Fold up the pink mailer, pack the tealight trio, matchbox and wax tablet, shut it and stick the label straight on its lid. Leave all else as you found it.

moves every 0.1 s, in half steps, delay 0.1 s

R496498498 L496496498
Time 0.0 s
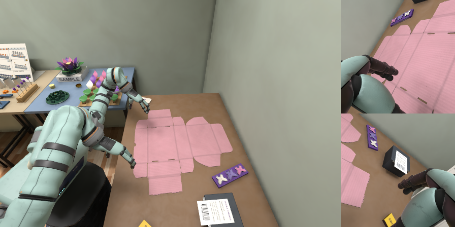C543 R454619328500600500595500469080t513490603i518589604m503590605e418597265 L455637413500600500405500531081t513510603i518411604m503410605e398637469

R496494498 L496492498
R494484499e487480501 L496484500e493482501
R494472499501500498500e474460500 L494474499501500498500e486468503
R491462500e474450500 L491466500e485456504
R491458500499500497500e475446502 L492460499499500497500e487448505
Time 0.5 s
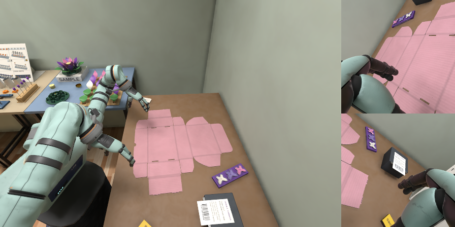C543 R453614328500600500595500469080t513490603i518589604m503590605e413589265 L454632413500600500405500531081t513510603i518411604m503410605e395631469

R496454500e472440503 L496452500e489440506
R498448499e472438505 L498446499e494436504
R499444497e471440507 L498442499e498436504
R497452497e478448506 L496450498e498446504
R496458498e482452505 L497456497e498450504
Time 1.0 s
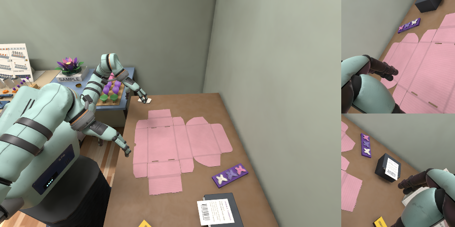C543 R453600328501600499595499469080t513490603i518589604m503590605e404572267 L454619413501600500405501531081t513510603i518411604m503410605e393614470

R498460499e485454504 L499460497e496450505
R498460499e485454504 L498460499e494450504
R496456498e482452505 L496456498e497450503
R497458497e484454506 L496456498e498452504
R499458497e486456507 L498456499e498452504
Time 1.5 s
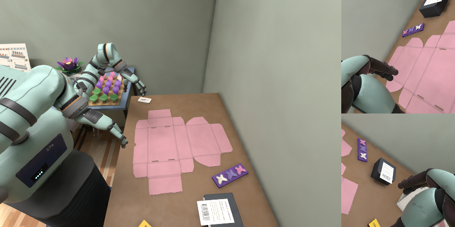C543 R453589328501600499595499469080t513490603i518589604m503590605e399558268 L454607413501600500405501531081t513510603i518411604m503410605e391600472

R499460497e486456507 L499458497e497452503
R499462497e487458505 L498460499e497454503
R498458499e488456508 L496458498e499454502
R496456498e485454509 L497454497e499450502
R496460498e488456508 L497458497e497450501
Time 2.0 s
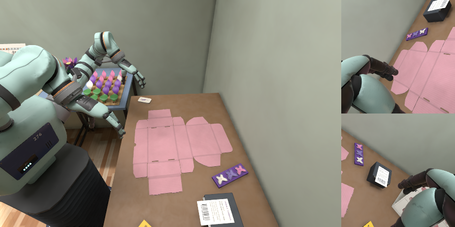C543 R453578328501600499595499469080t513490603i518589604m503590605e394545270 L454596413501600499405501531081t513510603i518411604m503410605e391587472

R499460497e490458509 L498460499e497452501
R499458497e488458508 L498458499e497452501
R499458497e488458508 L499458497500500500500e500454500
R499458497e490458509 L499456497e500454500
R499458497e489456510 L499456497e498454499
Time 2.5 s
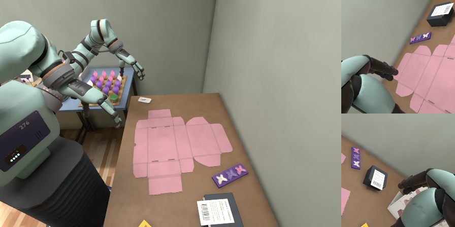C543 R453567328501600499595499469080t513490603i518589604m503590605e391533272 L454585413501600500405501531081t513510603i518411604m503410605e390574472

R499460497502500501500e490458509 L496458498e498456499
R499460497e492460509 L496460498e498458499
R499462497500500500500e492460509 L499460497500500500500e500458500
R499464497e492460509 L499462497e500458500
R499468497e492460508 L499466497e497458501
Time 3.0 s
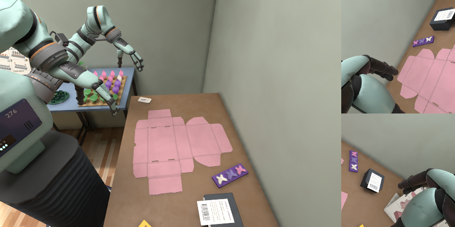C543 R454557328500600500595500469080t513490603i518589604m503590605e388521274 L455575413500600500405500531081t513510603i518411604m503410605e390562472

R499474497e496466505 L498474499e497464503
R496484498e498478506 L498482499
R496492498500500500500e498490506
R499496497e498498504 L499496497502500501500
hold
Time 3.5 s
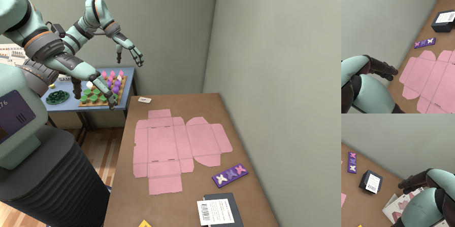C543 R454554328500600500595500469080t513490603i518589604m503590605e387516275 L455572413500600500405500532081t513510603i518411604m503410605e389556473

hold
hold
hold
B502500507
B507500520
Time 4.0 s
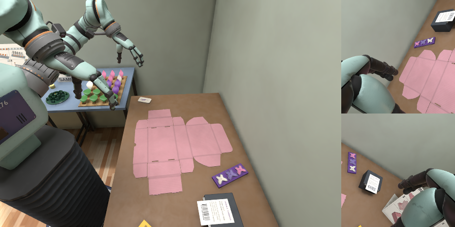C543 R455553328500600500595500469080t513490603i518589604m503590605e387516275 L455572414500600500405500531081t513510603i518411604m503410605e389556473

B512500534
B516500546
B519500557
B522501565
B524501569
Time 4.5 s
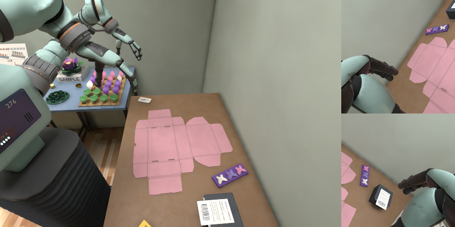C543 R466554347500600500599500488080t513490603i518589604m503590605e409516283 L450572431500600500401500512081t513510603i518411604m503410605e373556477

B524500570
B523500568
B521501563
B518501554
B514500542
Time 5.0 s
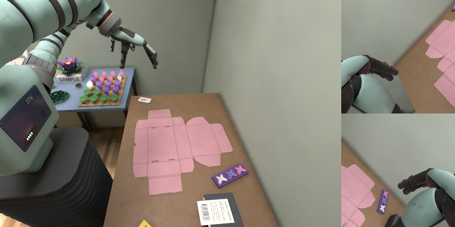C543 R474554375500600500599500513080t513490603i518589604m503590605e435515298 L438572452500600500401500488081t513510603i518411604m503410605e352556478

B510500528
B505500514
hold
hold
hold
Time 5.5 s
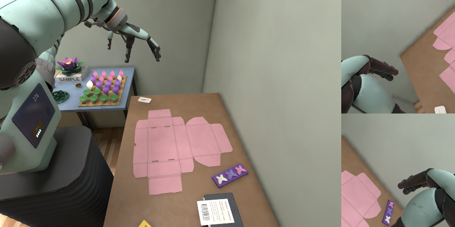C543 R474553381500600500598500518080t513490603i518589604m503590605e440515302 L434572456500600500402500482081t513510603i518411604m503410605e348556477

hold
hold
R501502498 L501500498
R499512497e495506502 L499512497e510528507
R500526496e492516503 L499526497e519556511
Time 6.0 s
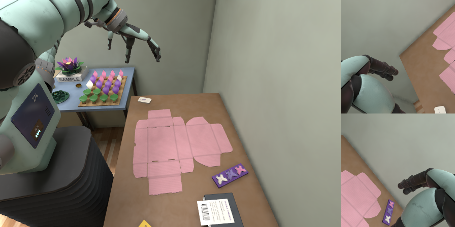C543 R475555381500600500598500518080t513490603i518589604m503590605e440516302 L435574456499600500402500482081t513510603i518411604m503410605e349558478

R499532497e494526504 L499530497500500500500e522566510
R496520498e494520504 L499522497e518554508
Re493504501 L497506497e512532503
Le503512503
hold
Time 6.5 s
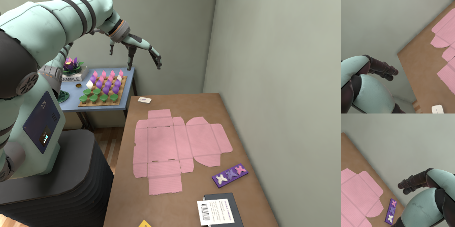C543 R475560382500600500598500518080t513490603i518589604m503590605e438519303 L435579457500600500402500482081t513510603i518411604m503410605e353570480

hold
R497498497
hold
R500502500502500501500
R497508507506496507500
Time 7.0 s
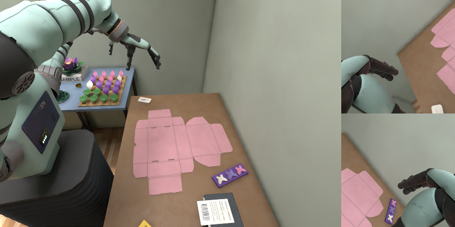C543 R475561382500600500598500518080t513490603i518589604m503590605e438520303 L435579456499600500402499482081t513510603i518411604m503410605e353570480

R490518518511492514500e516514498
R485528529520490520500e523520497
R479536539529488528500e535532494
R472538549538486538500e543544490
R464534558547488547500e548554490
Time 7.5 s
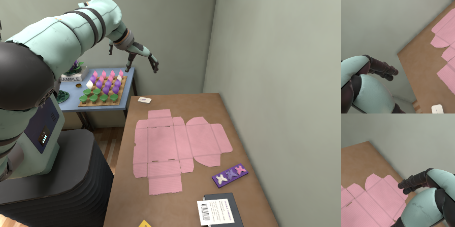C543 R469569392476595520594517530080t513490603i518589604m503590605e446527301 L434579456499600500402499482081t513510603i518411604m503410605e353570480

R453524567556492557500e552566490
R443508571564496569500e555578489
R434486572571504583500e552584490
R432460566574512600500e550594495
R440436559573518619500e546606500
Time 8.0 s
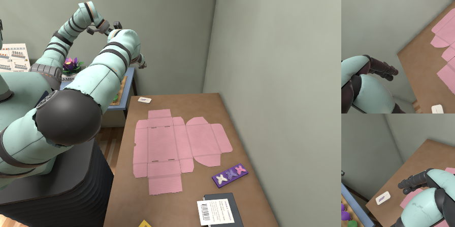C543 R452567414429532563568552551080t513490603i518589604m503590605e459547300 L435579456499600500402499482081t513510603i518411604m503410605e353570480

R459418545567522636500e539616510
R491412525558526654500e530622515
R528424506549526667500
R564456488541524677500 L497496497
R590498474532522682500e499638517
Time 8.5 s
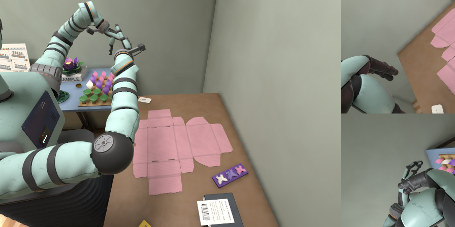C543 R456544420495423563485563576080t513490603i518589604m503590605e466577303 L434579456499600500402499482081t513510603i518411604m503410605e353570480

R599546462524520681500e487638516
R595594456517518677500
R581628448511520670500
R565654436505524664500
R553666423501528653500
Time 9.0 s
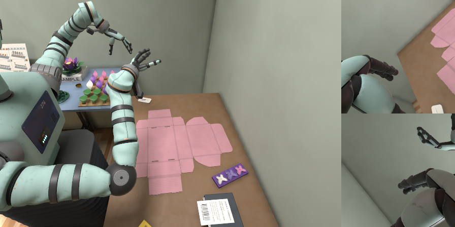C543 R484575407589505545456485589080t513490603i518589604m503590605e460611304 L434579456499600500402499482081t513510603i518411604m503410605e353570480

R541670411498536641500e468576473
R531662402494542628500
R523644397493546612500
R513624399490546594500
R507604407491544577500
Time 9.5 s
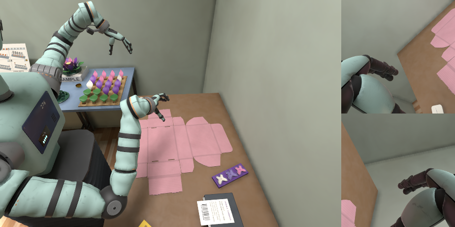C543 R491620380541590515523474594080t513490603i518589604m503590605e452628294 L434579456499600500402499482081t513510603i518411604m503410605e353570480

R503582418491538561500
R500562430490532548500e487514475
R499546447491526535500e489512484
R499530462494518524500e494506489
R496514479496510514500e498502495
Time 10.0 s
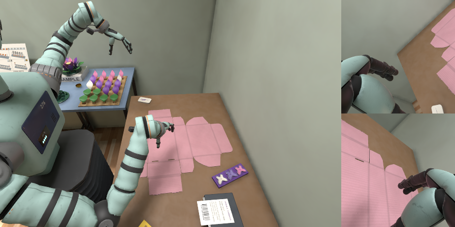C543 R490637363503600502554496584080t513490603i518589604m503590605e448632287 L434579456499600500402499482081t513510603i518411604m503410605e353570480

R498502490
hold
hold
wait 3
R497494497
hold
